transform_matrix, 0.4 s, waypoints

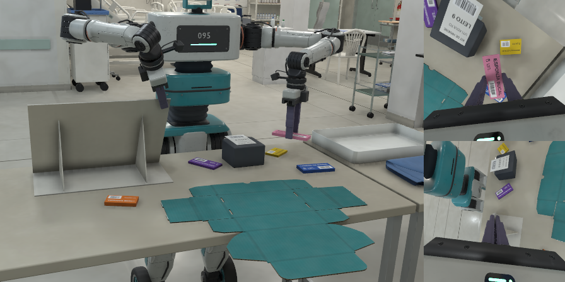R 397 -224 249, -47 32 -82, 87 -3 -50, 3. L 388 252 110, 0 -1 -100, -64 77 -1, 43. Base. Camera 1892 -666 607, -89 36 -29, 37 93 3
right matrix: 0.184 0.866 -0.465 0.397 0.946 -0.027 0.324 -0.224 0.268 -0.500 -0.824 0.249; gripper: 0.003
left matrix: -0.770 -0.637 0.004 0.388 -0.637 0.770 -0.006 0.252 0.001 -0.007 -1.000 0.110; gripper: 0.043
base: 0.000 0.000 0.000

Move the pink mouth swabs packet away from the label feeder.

right matrix: 0.185 0.865 -0.466 0.397 0.946 -0.028 0.323 -0.301 0.267 -0.500 -0.824 0.249; gripper: 0.000
left matrix: -0.988 -0.158 -0.001 0.352 -0.158 0.988 0.000 0.346 0.001 0.001 -1.000 0.103; gripper: 0.038
